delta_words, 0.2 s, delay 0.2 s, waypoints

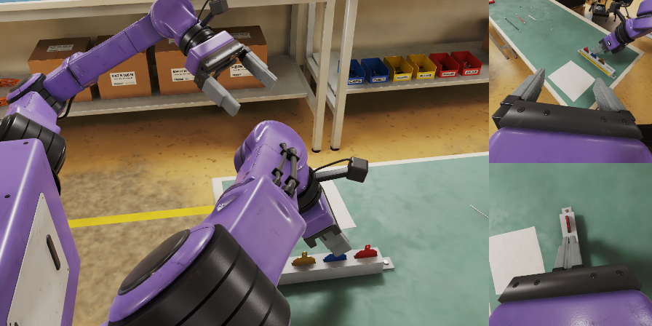R 135 545 517, 52 85 7, 13 0 -99, 0. L 5 418 765, 69 48 -54, -64 8 -76, 94. Camera 605, -1 60 80, 100 2 0

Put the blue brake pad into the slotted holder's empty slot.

R up 15 tipaway 0 close 1 L right 0
